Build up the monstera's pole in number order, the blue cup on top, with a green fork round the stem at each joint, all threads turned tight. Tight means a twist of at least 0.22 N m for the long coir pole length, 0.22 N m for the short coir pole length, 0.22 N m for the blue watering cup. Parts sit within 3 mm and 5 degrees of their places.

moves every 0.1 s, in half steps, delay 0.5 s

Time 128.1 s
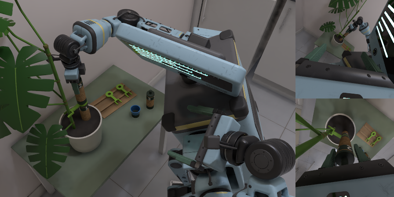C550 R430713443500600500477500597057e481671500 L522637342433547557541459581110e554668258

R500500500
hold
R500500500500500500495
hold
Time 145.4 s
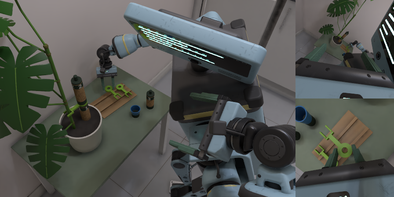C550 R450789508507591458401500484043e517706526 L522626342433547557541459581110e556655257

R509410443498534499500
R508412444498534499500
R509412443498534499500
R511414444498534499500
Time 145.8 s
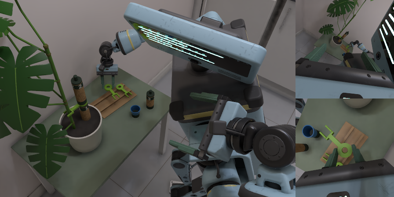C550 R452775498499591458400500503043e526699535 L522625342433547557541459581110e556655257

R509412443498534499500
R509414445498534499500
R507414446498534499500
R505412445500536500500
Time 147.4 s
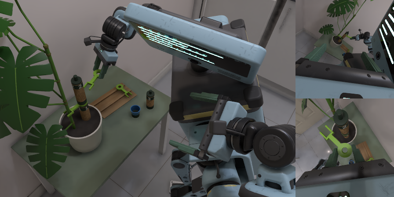C550 R449700451462591481454500589043e501677524 L522625342433547557541459582110e556655257

hold
hold
hold
R484500508499502502500
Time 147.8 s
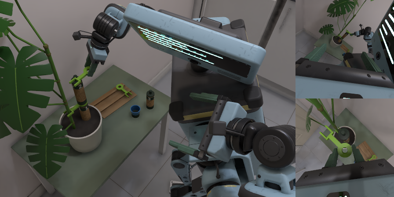C550 R442692446460591487469500595043e494673517 L522625342433547557541459581110e556655257

R468500514
R462502515
R464502509
R471500496
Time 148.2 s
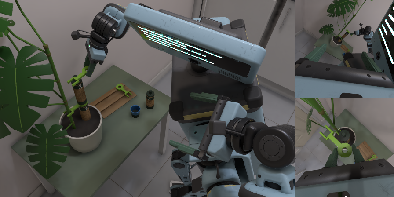C550 R442691446460591487469500595043e494673517 L522625342433547557541459581110e556655257

R477500484
R480500476500500500500
R481500474
R486502482
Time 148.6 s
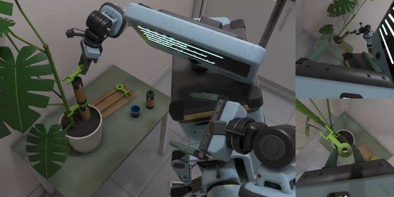C550 R434692449459590487470500595043e493673516 L522625342433547557541459581110e556655257

R491504489
R496510495
R500518497
R500522500
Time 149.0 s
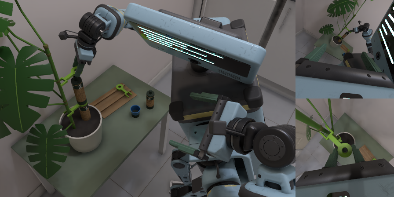C550 R430692444460591487470500595043e490673511 L522625342433547557541459581110e556655257

R500524500
R500524500
R500522500
R497514500
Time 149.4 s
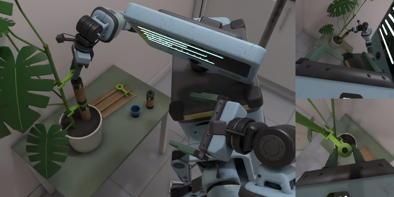C550 R429694443459591487470500595043e489674510 L522625342433547557541459581110e556655257

hold
hold
hold
R497502500500500500517
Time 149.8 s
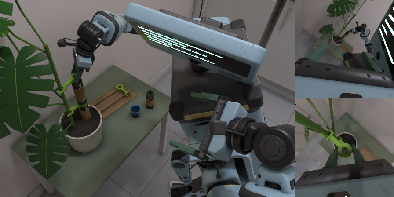C550 R429699443459590487470500595043e490677511 L522625342433547557541459581110e556655257

hold
hold
hold
hold
hold
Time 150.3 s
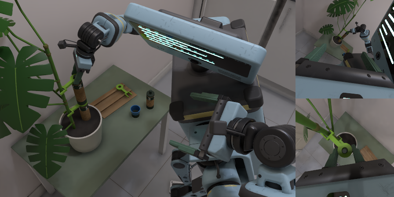C550 R429700443460591487470500595043e490677511 L522625342433547557541459581110e556655257

R521490505
R544484514
R566490528501502498500
R579506537502500494500
R577532543503500490500
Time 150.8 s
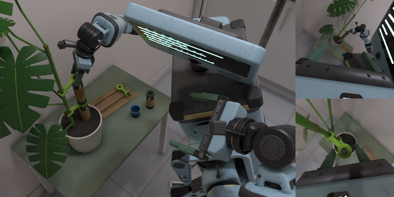C550 R428700443460591487470500595060e490677511 L522625342433547557541459581110e556655257

R572554544505500486506e549516552
R569566544506500485500
R566566545503500485500
R566570545503500485500
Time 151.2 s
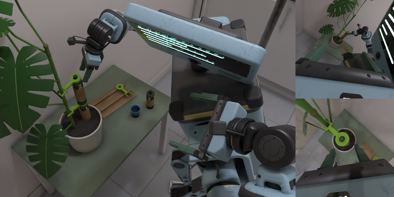C550 R442698448461591488470500595060e496677518 L522625342433547558541459581110e556655257

R565568544505498486500
R565566544506498485500
R566568545506500485500
R566568545505500486500
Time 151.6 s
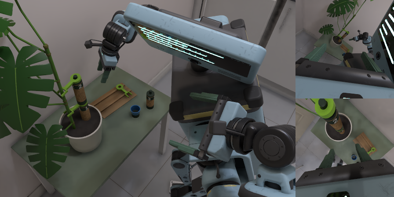C550 R457712458470595491470500595066e507682529 L522625342433547558541459581110e556655257

R565568544505500486500
R565568544503500485500
R565568544504500488500
R563566542504500488500
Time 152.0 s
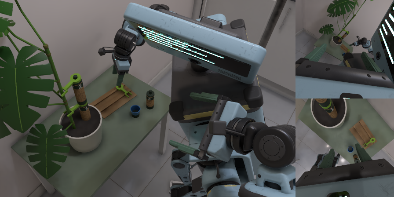C550 R472726467481598494470500595066e520685537 L522625342433547558541459581110e556655257

R563568542504500488500
R561570541503500490500
R563570540503500492500
R558568536502500494500
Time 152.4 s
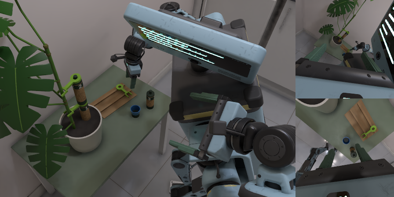C550 R486742477491600497469500595066e535686543 L522625342433547558541459581110e556655257

R548562529
R534548522501500498500
R521528512
R510514507
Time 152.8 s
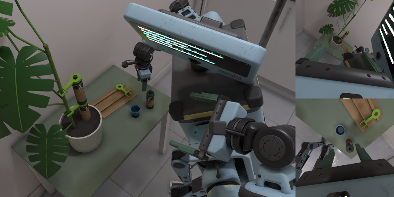C550 R501757486498600499469500595066e547684546 L522625342433547557541459581110e556655257

R505506503
R502504501
hold
hold
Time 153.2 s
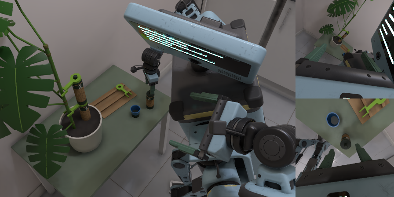C550 R509767491500600500469500595066e553683547 L522625342433547557541459581110e556655257

hold
hold
R500518500
R499538502
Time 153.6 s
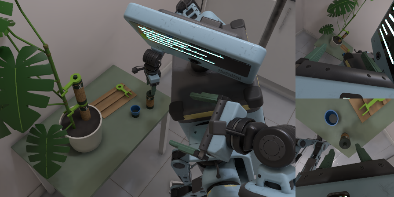C550 R509768491500600500469500595066e553683547 L522625342433547557541459581110e556655257

R499550502
R498552499e483522493
R500554500
R499550502
R500544500
R500534500
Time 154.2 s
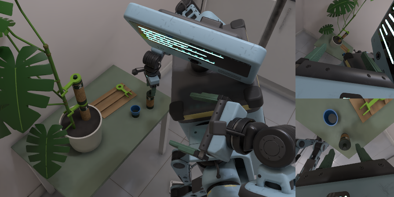C550 R509774491500600500469500595066e552686546 L522625342433547557541459581110e556655257

R500518500
R500506500
hold
R500500500500500500474
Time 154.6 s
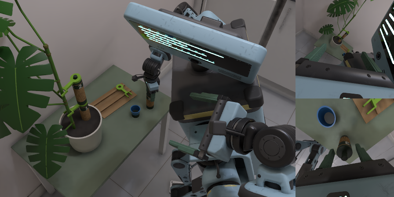C550 R509785491501600500469500595066e549691545 L522625342433547557541459581110e555655257

hold
hold
hold
hold
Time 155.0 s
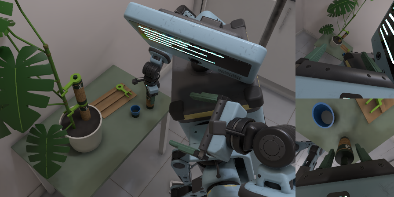C550 R509789491500600500469500595066e548693544 L522625342433547557541459581110e555655257

R500500500500500500495
hold
hold
R500474500
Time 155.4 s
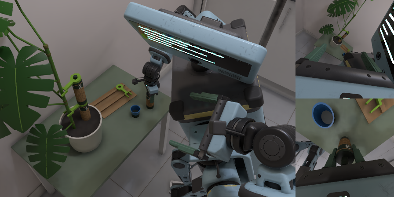C550 R509789491500600500469500595044e548693544 L522625342433547557541459581110e555655257

R498446499
R492422494
R481406489
R469402485
R460402481
R453406479
R449408478
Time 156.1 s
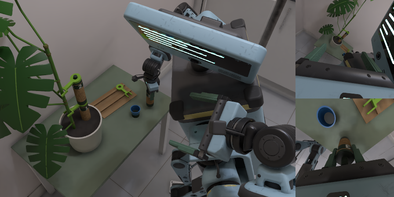C550 R508778491500600500469500595044e550688546 L522625342433547557541459581110e555655257

R447410477e448494490
R446410476e440492487
R444410475
R444412475
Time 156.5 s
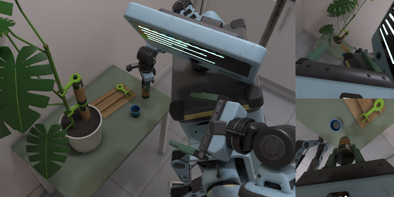C550 R500757487500600500469500595044e546684546 L522625342433547557541459581110e555655257

R444412475
R444412475
R444412475e432474468
R445412473e434452468
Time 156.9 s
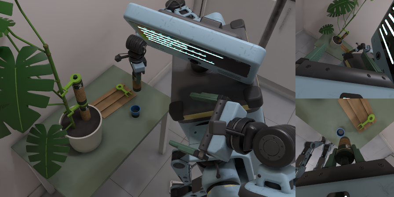C550 R488737482500600500469500595044e534683543 L522625342433547557541459581110e556655257

R443412474e442432471
R444414475e450420470
R441412473e453412462
R438414470499498502500e460414459
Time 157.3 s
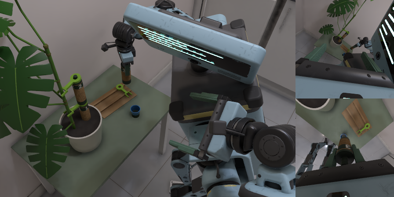C550 R475717477501600500469500595044e519680537 L522625342433547557541459581110e556655257

R435420471e462414451
R432424468e463420444 Le497500500
R424430465e460434435
R421442463e459444427
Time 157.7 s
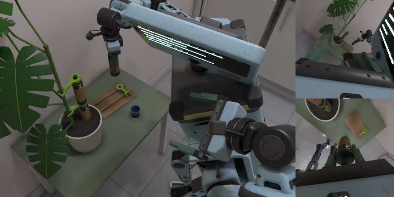C550 R462698471501600500469500595044e507663530 L522625342433547557541459582110e556655257

R416456462e461450421
R418472464
R436486472
R460496484
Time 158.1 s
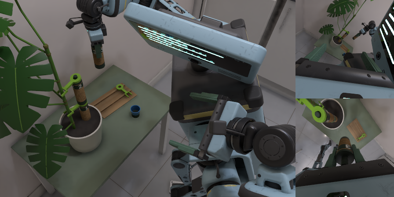C550 R447681464501600500469500595044e499646518 L522626342433547557541459582110e555655257

R480500493
R491500496
hold
R497500500
